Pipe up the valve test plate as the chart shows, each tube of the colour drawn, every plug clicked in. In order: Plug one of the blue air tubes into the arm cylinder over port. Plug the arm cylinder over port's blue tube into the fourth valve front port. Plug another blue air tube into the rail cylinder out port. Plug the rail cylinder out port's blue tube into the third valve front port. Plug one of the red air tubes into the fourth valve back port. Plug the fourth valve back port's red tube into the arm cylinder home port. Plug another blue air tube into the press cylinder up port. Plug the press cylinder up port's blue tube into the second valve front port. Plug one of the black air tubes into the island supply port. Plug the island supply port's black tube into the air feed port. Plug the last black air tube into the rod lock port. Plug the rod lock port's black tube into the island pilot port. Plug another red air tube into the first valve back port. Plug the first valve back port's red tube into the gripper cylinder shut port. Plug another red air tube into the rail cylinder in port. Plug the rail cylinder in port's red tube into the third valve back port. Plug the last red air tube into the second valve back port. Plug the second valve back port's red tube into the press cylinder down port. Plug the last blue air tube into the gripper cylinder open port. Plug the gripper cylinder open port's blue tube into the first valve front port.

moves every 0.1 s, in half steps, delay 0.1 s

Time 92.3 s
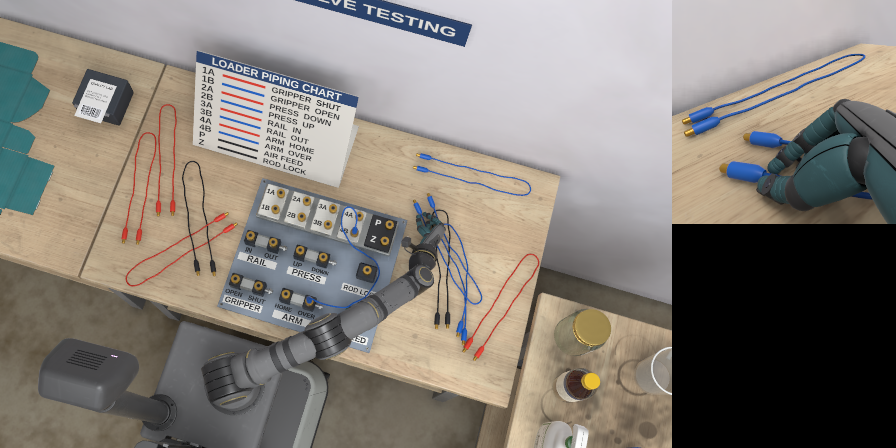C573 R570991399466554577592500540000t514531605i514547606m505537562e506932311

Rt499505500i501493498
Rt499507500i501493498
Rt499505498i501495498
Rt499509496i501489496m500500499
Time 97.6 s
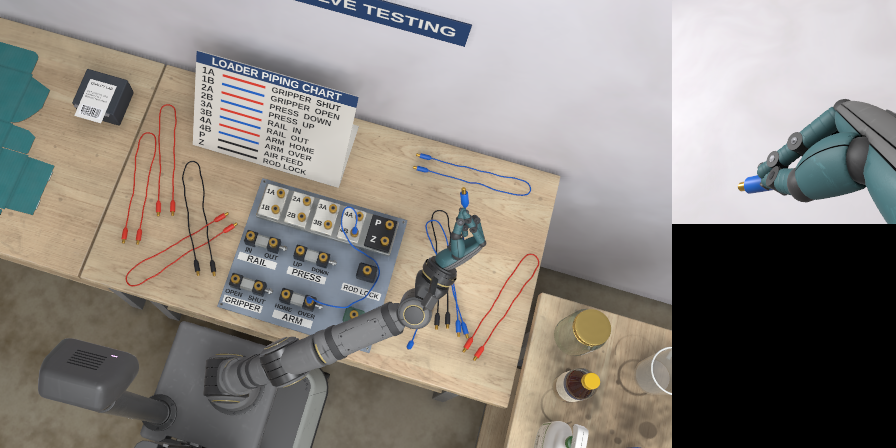C573 R566822349484429568597500523000t512537604i520536604m505538553e484900293

Ri496495498
hold
Rt502497502i495506502m500499503
R501500502t505497502m500499506
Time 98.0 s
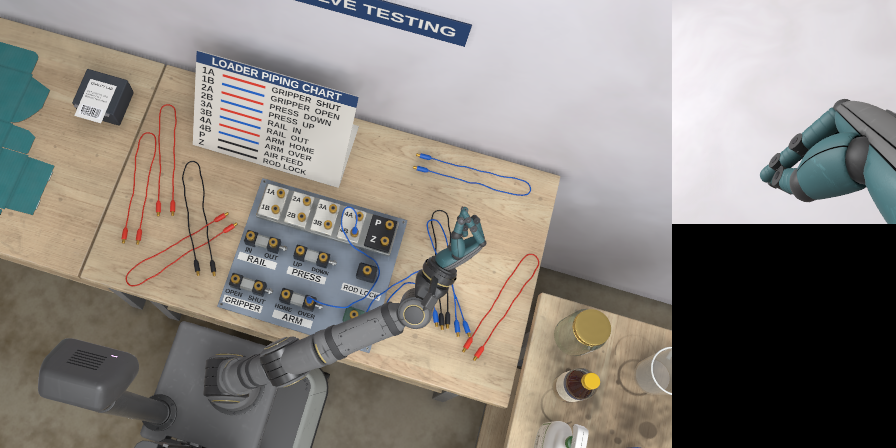C573 R566822349484428568597500523000t508539603i516536603m505538553e484900293

Rm500499507
Rt506500501m500500506
Rt505499500i500503501m500500504
hold
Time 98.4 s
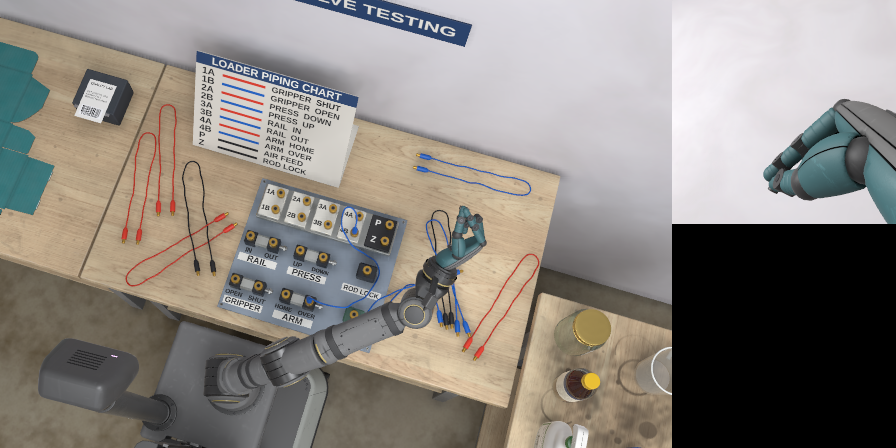C573 R566822349484429568597500523000t507537604i515539604m505536559e485900293

hold
Rt505500500i501502500m500500501
hold
Rm500500499
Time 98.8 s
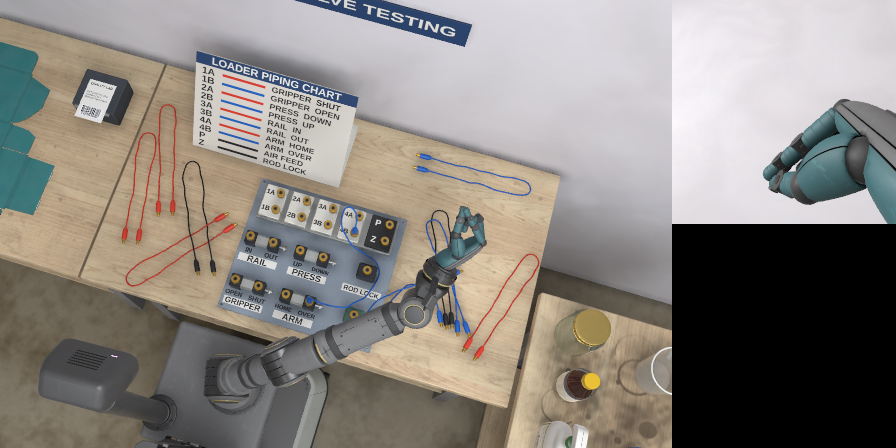C573 R566822349484429568597500523000t507537603i515540605m505536562e485900293

Rt504498501i500505502m500500499
Ri500505502m500501500
Rm500500501
Rt503500500i500503501
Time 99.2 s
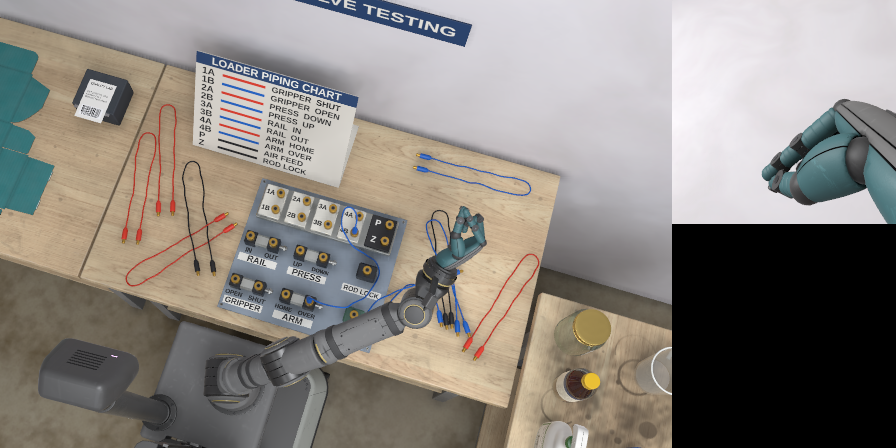C573 R566822349484429568597500523000t507537603i516539605m505537561e485900293

Rt503501500i500501500m500500499
Ri501500500
Rt503502500i501500500m500500498
R500514500496500499500t503500500i501502501
R501538496492498498500t503493501i500507502m500500501
